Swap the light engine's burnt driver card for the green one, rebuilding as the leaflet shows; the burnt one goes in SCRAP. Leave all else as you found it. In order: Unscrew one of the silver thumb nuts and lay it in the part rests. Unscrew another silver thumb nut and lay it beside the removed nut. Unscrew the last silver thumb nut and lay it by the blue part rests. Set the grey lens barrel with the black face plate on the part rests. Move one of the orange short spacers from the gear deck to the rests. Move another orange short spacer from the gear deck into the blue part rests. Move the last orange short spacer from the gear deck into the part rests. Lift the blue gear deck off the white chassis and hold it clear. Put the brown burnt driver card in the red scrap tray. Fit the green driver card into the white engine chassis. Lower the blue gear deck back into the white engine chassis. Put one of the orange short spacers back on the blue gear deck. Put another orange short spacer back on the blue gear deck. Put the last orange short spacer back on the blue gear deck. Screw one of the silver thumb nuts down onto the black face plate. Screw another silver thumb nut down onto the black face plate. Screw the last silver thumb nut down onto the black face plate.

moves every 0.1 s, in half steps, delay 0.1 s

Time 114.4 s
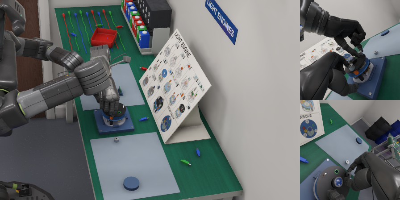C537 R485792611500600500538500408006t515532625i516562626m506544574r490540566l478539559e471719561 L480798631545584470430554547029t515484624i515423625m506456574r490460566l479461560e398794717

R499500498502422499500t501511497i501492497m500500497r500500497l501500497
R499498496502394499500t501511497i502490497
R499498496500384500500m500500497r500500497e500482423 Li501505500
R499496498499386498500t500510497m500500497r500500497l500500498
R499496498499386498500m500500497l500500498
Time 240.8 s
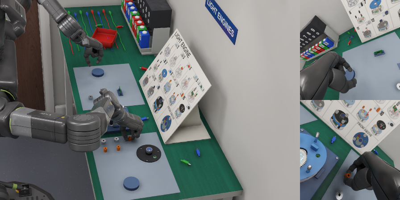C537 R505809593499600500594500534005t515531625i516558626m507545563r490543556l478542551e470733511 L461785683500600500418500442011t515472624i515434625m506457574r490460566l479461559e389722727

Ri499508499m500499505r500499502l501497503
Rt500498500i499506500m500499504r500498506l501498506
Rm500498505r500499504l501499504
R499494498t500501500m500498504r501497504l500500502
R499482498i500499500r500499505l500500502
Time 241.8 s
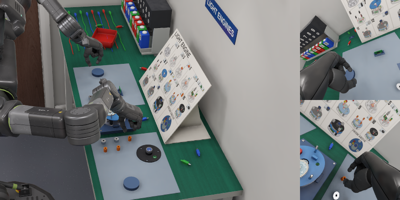C537 R504798596500600500595500531011t515528624i515565626m506542572r490540566l478540558e469728512 L461785683500600500418500442011t515472624i515434625m506457574r490460566l479461559e389722727

R471434562500512500500l501500501
R466450572500512500500m500501501
R461470577500512500500
R463488575500512500500e510478589
R473508553500508500500
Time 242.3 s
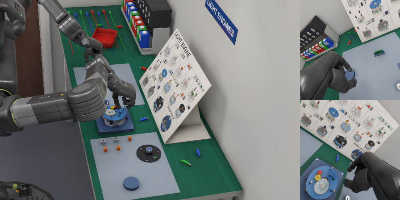C537 R496785613500600500598500520011t515528624i515565626m506544574r490540566l479540559e471718528 L461785683500600500418500442011t515472624i515434625m506457574r490460566l479461559e389722727

R484518531500506500500
R494516510
hold
hold
hold
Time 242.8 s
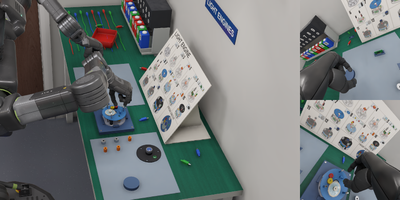C537 R494788619499600500599501517011t515528624i515565626m506544574r490540566l479540560e472718538 L461785683500600500418500442011t515472624i515434625m506457574r490460566l479461559e389722727

hold
R498506499499498498500t500501500i500497499
R498516499499494498500t501505499i501493498m500500499r500500499l500500499
R498528499t500502500i500497500m500500501r500501500l500499500
R499534498t500502500i500499500m500500501
R499536498t500505499i500496499m500500498r500500498l500500499
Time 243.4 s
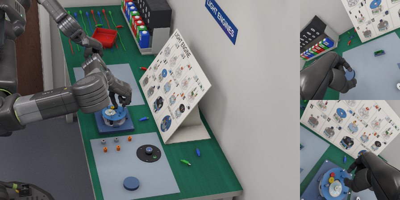C537 R493791619500600500598500519006t515531624i516560625m506544574r490540566l479539559e473719538 L461785683500600500418500442011t515472624i515434625m506457574r490460566l479461559e389722727

R499530498t500501500i500499500m500500499r500499500l501500500
R498518499t500504499i500496499m500500499r500500499l501500499
Rt500498501i500503501m500500501r500500501l500500501
Rm500500501
Rl500500501
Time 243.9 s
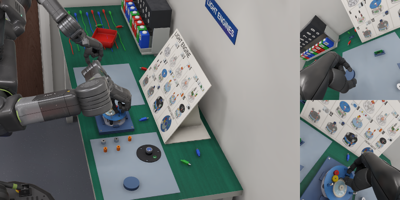C537 R493798619500600500598500519002t515534624i516558625m506544573r490540565l479539559e474723539 L461785683500600500418500442011t515472624i515434625m506457574r490460566l479461559e389722727

hold
Rt500502500i500499500
Rt500506500i500495500
hold
Rt499505500i500495500
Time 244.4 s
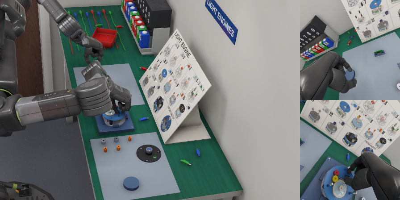C537 R493798619500600500598500519000t515536625i516558626m506544574r490540566l479539560e474723539 L461785683500600500418500442011t515472624i515434625m506457574r490460566l479461559e389722727

Rt500505500i501495500
Rt500502499i500498499
Rt501506497i501494497m500500499r500500499l500500499
R499498498t501510496i502490496m500500497r500500497l501500497
hold
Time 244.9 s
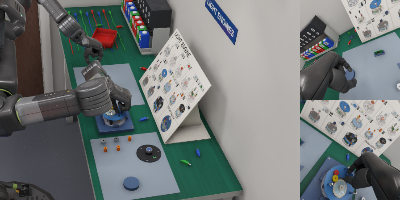C537 R493798619500600500598500519000t515538624i516556625m506544574r490540566l479539559e474723539 L461785683500600500418500442011t515472624i515434625m506457574r490460566l479461559e389722727

R499488498t501507498i501493498m500500497r500500497l501501497
R499476498t500504499i500497499m500500497r500500497l501500497e493482498
R499466498m500500497l500500498
R498460499m500500497r500501498l500501498
R499462496l500501499
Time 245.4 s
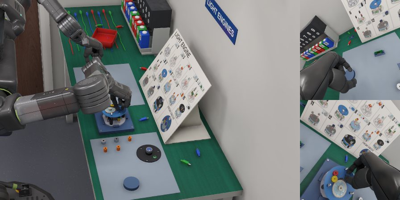C537 R493793619500600500598500520000t515537625i516555625m506544569r490540561l479539555e473720539 L461785683500600500418500442011t515472624i515434625m506457574r490460566l479461559e389722727

R499460496t501505498
R500462485
R502464468
R503476437500502500500l500500501
R506488409e480500412
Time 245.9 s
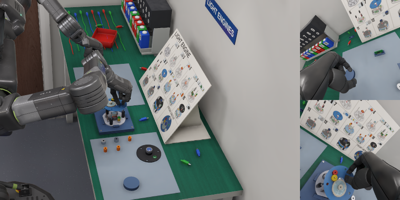C537 R494785616500600500598500519000t515538624i516555625m506544567r490541560l479540554e471717534 L461786683500600500418500442011t515472624i515434625m506457574r490460566l479461559e389722727

R507502390500502500500e474510397
R508506386500502500500e468518391
R508516388500504500500e464528394
R509524390e459534397
R507536392e454540403
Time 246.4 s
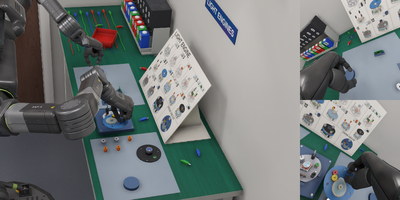C537 R496786589501600500599499517000t516538624i516555625m506544567r490541560l478540555e464720510 L461785683500600500418500442011t515472624i515434625m506457574r490460566l479461559e389722727

R507540390498502501500
R507542392498504501500i501496499m500500501
R508540394
R508538400
R507536405500502500500
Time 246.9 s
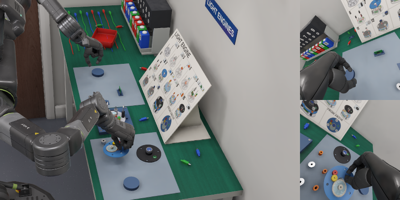C537 R499797562500600500599500515000t516538624i517555626m506544568r490541560l478540555e451732486 L461785683500600500418500442011t515472624i515434625m506457574r490460566l479461559e389722727

R505534428t501506499i501495498m500500499l500500499
R502534454t500504499i500496498
R501528481498502501500t501504499
R500520494
R498514501l501500500
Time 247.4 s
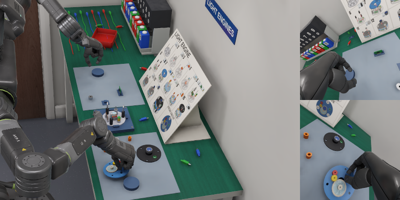C537 R500805549500600499599500514000t516538624i516555625m506544567r490541560l478540554e440742476 L461785683500600500418500442011t515472624i515434625m506457574r490460566l479461559e389722727

R498512501
R498508501t500505499
hold
hold
hold
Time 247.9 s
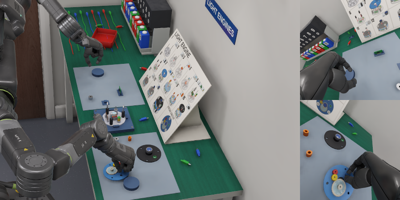C537 R500808549500600499599500513000t516538624i516556625m506544567r490541560l479540554e441743476 L461785683500600500418500442011t515472624i515434625m506457574r490460566l479461559e389722727

hold
hold
R499496502502500499500
hold
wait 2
L504498478501502498500t500497500i500503500
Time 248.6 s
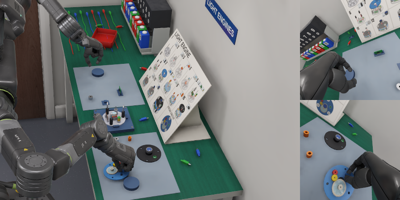C537 R500808549500600500599500513000t515538625i516556625m506544567r490541560l479540554e441743476 L461785683500600500418500442011t515472624i515434625m506457574r490460566l479461559e389722727

L511498451501504498500i500504500
L521498417501508498500t499497500i500505500
L528498397503510495500t499497500e594458436
L533498385503510495500t500499500i500503499e603456422
L532496383503510495500t501494499i501507498m500500498r500500498l500500498e600464412
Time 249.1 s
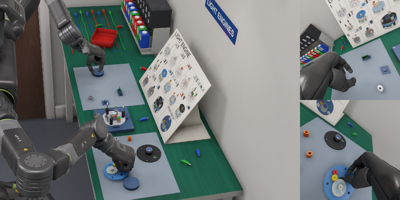C537 R500808549500600500599500513000t515538625i516556625m506544567r490541560l479540554e441743476 L466785666503600502415503447005t515468624i515439625m506457574r490460566l479461559e403716720

L531496381501510496500t500501500i500499500m500499500r500499500l501500500e594472405
L530498384502510493500t500498500i500502500m500500499e585480404
L531498386502508493500t500501501i500497501m500500501r500500501l500500501e576484400
L531498386502510493500t500498500i500501500e569494398
L531498386501510496500t500500501i500498501e560500400
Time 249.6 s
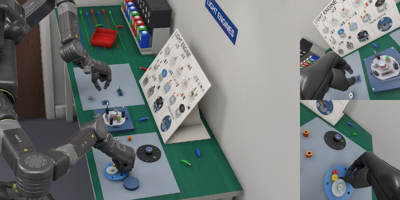C537 R500808549500600500599500513000t515538625i516556625m506544567r490541560l479540554e441743476 L475785636507600504412508454002t515466624i516441625m506457574r490460566l479461559e426709695

L528498393501510496500e550504403
L521510417501508496500t500501500e539510423
L513518451501506496500e525512449
L505516480e514510475
Le506506492
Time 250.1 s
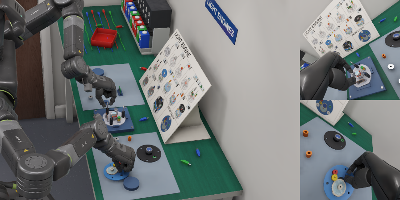C537 R500808549500600500599500513000t515538625i516556625m506544567r490541560l479540554e441743476 L481788615510599505409512461003t515466624i516440626m506457574r490460566l478461559e437710675

hold
L496496501499500498500
L498498501
hold
L499502502
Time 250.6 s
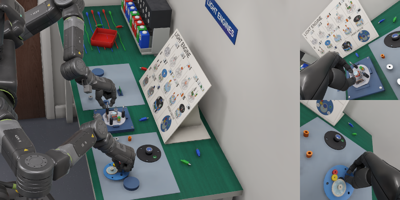C537 R500808549500600500599500513000t515538625i516556625m506544567r490541560l479540554e441743476 L481788615511599505409512461003t515466624i516440626m506457574r490460566l478461559e438711674

L496510501
L494522502500502500500
L496534501
L497540503
Rt501505498i500497499 L498540501
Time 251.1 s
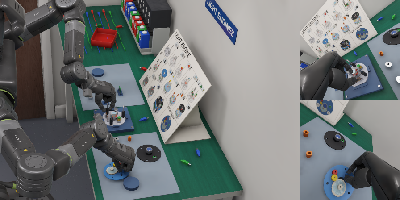C537 R500808549500600500599500513000t515538625i516556625m506544567r490541560l479540554e441743476 L481793615511599505409512461003t515466624i516440626m506457574r490460566l478461559e439713673

L498538501
L498536501e512518490
L496526501e508512492
L496510501e503502495
hold
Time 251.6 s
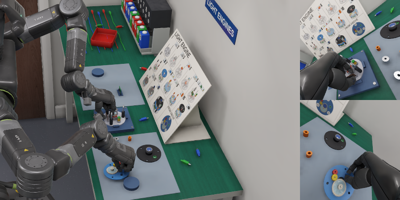C537 R500808549500600500599500513000t516539624i516556625m506544567r490541560l479540554e441743476 L481802615511599505409512461003t515466624i516440626m506457574r490460566l478461559e443718671

hold
hold
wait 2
L499498502
L499498504
hold
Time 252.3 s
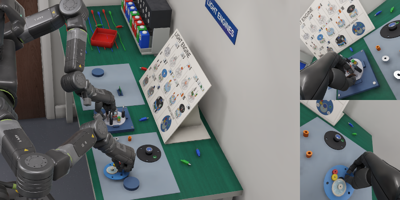C537 R500808549500600500599500513000t516539624i516556625m506544567r490541560l479540554e441743476 L481802615511599505409512461003t515466624i516440626m506457574r490460566l478461559e443718671

hold
hold
Lt500495500i500506500
hold
Li501507499
Lt500496500i501506499
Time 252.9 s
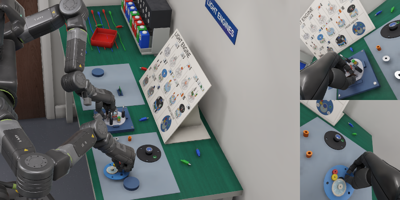C537 R500808549500600500599500513000t516539624i516556625m506544567r490541560l479540554e441743476 L481802616511599505409512461000t515463624i516444626m506457574r490460566l478461559e442718672

L498490501t500496500
L498476501t500499499i500501499
L498460501t501495498i501505498m500500499r500500499l501500499
L497452503t501491496i502510496m500500497r500500497l501500497
L496448501
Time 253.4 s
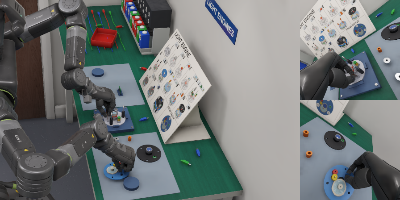C537 R500808549500600500599500513000t516539624i516556625m506544567r490541560l479540554e441743476 L481798615511599505409512461000t515461624i517447625m506456574r490460566l479461559e441716672

L498448501m500500497r500500497l501500497e482470509
L497452518500498500500i501508497m500500497r500500497l501500497e478472519
L494460547500494500500m500500497e472476541
L489472582500492500500m500500497r500500497l500500498e463484570
L488484605500490500500e455490585
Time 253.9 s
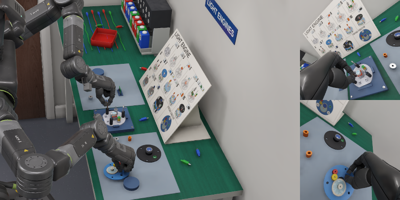C537 R500808549500600500599500513000t516539624i516556625m506544567r490541560l479540554e441743476 L481787619511599505409512460000t515460624i517448625m506456569r490460561l480461555e436710678

L485496618500490500500m500500497r500499497l500499498e450502591
L486502620500490500500e445508592
L486504620500490500500m500500497e438514592
L486506620500490500500r499499498l500499499e433520589
L486506620500490500500e428524584
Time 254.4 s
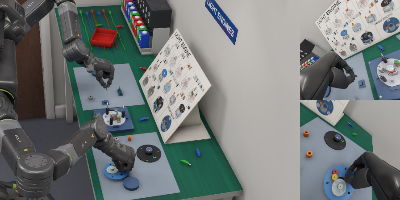C537 R500808549500600500599500513000t516539624i516556625m506544567r490541560l479540554e441743476 L478786647511599506413512452000t515460624i517448625m506456565r490459558l479460552e423710701

L486506620500490500500m500499498e424528577
L486506622502488499500r500498499l500499499
L486506620502490499500e419554574
L487506620502490499500e416564571
Rt500504499i501496499 L486508620500490500500e412572564
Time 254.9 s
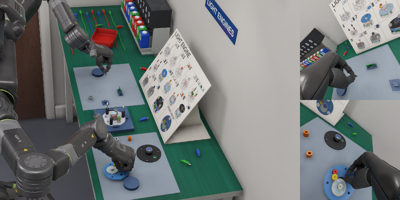C537 R500808549500600500599500513000t516539624i516556625m506544567r490541560l479540554e441743476 L474788677510599507417512445000t515460624i517448625m506455562r490457556l478458551e403719721

L486508620500490500500
L485506618500490500500
L487504618502488499500
L487506620502488499500
R498498501 L487506620502490499500
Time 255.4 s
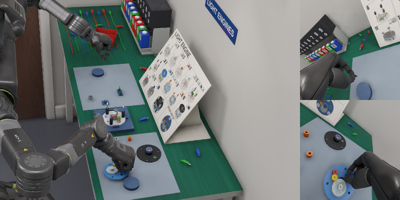C537 R500807549500600500599500513000t516538624i517556625m506544567r490541560l479540554e441743476 L471790707509599507423512438000t515460624i517448625m506455562r490457556l478458551e382734732

L485506618500490500500
L485506618500490500500
L487506618500490500500
L487504618501490498500
L487504618501490498500
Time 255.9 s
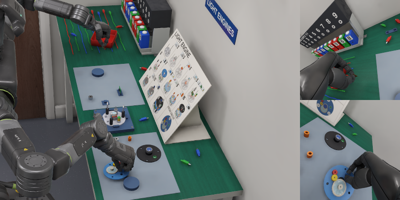C537 R500807550500600500599500513000t516538624i517556625m506544567r490541560l479540554e441743476 L468792737508599508428511431000t515460624i517448625m506455562r490457556l478458551e369743735

L485506618502490499500
L487506618502490499500
L487506603502490499500
L490502577t502492498e507496502
L494498547502496499500e507494502
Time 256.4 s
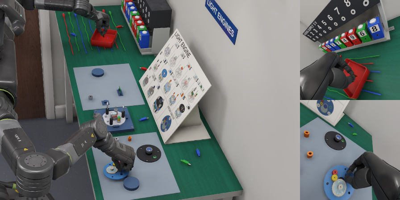C537 R500807550500600500599500513000t516538624i517556625m506544567r490541560l479540554e441743476 L465794767508599509434512426000t515460624i517448625m506455562r490457556l478458551e366746735

L497496519e504496501
Le502500501
hold
hold
hold
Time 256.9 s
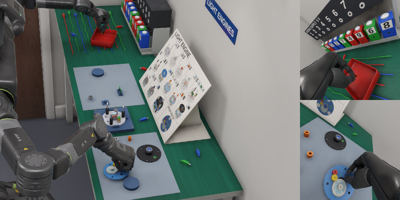C537 R500807550500600500599500513000t516538624i517556625m506544567r490541560l479540554e441743476 L464795773508599510436512424000t516460624i517448625m506455562r490457556l478458551e367745735

hold
L499496496
hold
L499496496
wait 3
L499508502
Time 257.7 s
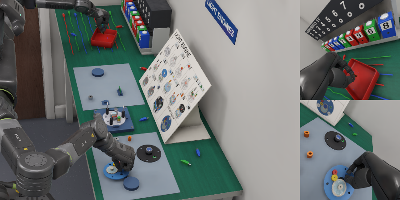C537 R500807550500600500599500513000t516538624i517556625m506544567r490541560l479540554e441743476 L464794772508599510436513424000t516460624i517448625m506455562r490457556l478458551e367745735

L500518508
L500532506
L501540502
L499542498
L499536498
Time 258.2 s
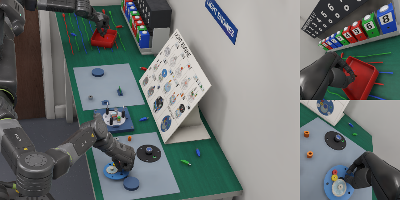C537 R500807550500600500599500513000t516538624i517556625m506544567r490541560l479540554e441743476 L465802774508599510436512424000t516460624i517448625m506455562r490457556l478458551e368746735

L498520499
hold
hold
hold
L499498498t501496499i500504499
Lt499500500i500501500
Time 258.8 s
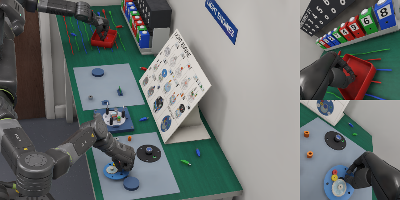C537 R500807550500600500599500513000t516538624i517556625m506544567r490541560l479540554e441743476 L465806774508599510436513424000t516460624i517448625m506455562r490457556l478458551e368747735

Lt500501500i500499500
Lt500502500i500499500
Lt501502500i500498500
Lt501503500i500497500
Lt500503500i499496500m500500501
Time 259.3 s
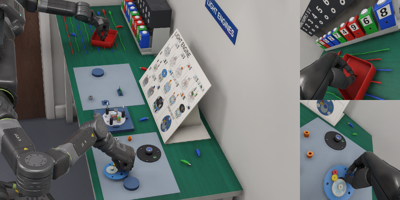C537 R500807550500600500599500513000t516538624i517556625m506544567r490541560l479540554e441743476 L465806774508599510436513424000t515463624i517446626m506455562r490457556l478458551e368746735

Rt501504499i500496499 Li499495500m500500502r500501502l500501501
Lm500501507r500502506l501502505
Lm500501504r500501504l500502504
L498486499t500501500m500501507r500503504l501502504
L498468499m500500505r500502504l500501505
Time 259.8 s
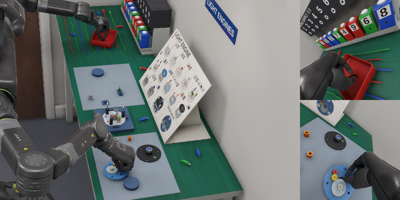C537 R500807550500600500599500513000t516538624i516556625m506544567r490541560l479540554e441743476 L465806774508599510436513424002t515465624i516441625m507456568r490459560l479460554e368746735

L498450499m500500505
L499438498
L503442481500502500500m500500502r500499502
L511456449500508500500
L520476416500512500500
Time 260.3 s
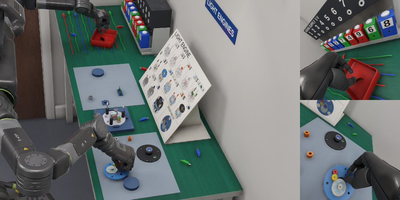C537 R500807550500600500599500513000t516538624i516556625m506544567r490541560l479540554e441743476 L465795773508599510435513425003t515466624i516441625m507457574r490461565l478461559e367745735

L525492396500514500500
L528502384500514500500
L529506380498514501500
L529506380498514501500e531484500
Re499506498 L528506382498516501500e539480498
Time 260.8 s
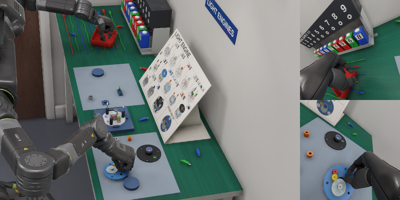C537 R500807550500600500599500513000t516538624i516556625m506544567r490541560l479540554e441743476 L471793748509599509427513432003t515466624i516441625m507457574r490460566l478461559e370745735

L528506384500516500500e546478495
L528508382500514500500e554482493
L528504382500514500500e561480489
L528506382500514500500e567478486
L528506382498514501500e574478482
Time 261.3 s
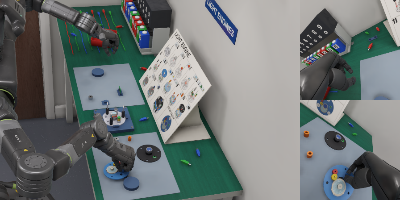C537 R500808549500600500599500513000t516538624i516556625m506544567r490541560l479540554e441744476 L479795719510599508419513442003t515466624i516441625m507457574r490460566l478461559e382740734

L528506382498514501500e576482475
L528506382500516500500e579486472
L530506382499516498500e584484464
L528508382499514498500e588488457
L527506387498514501500e584488452
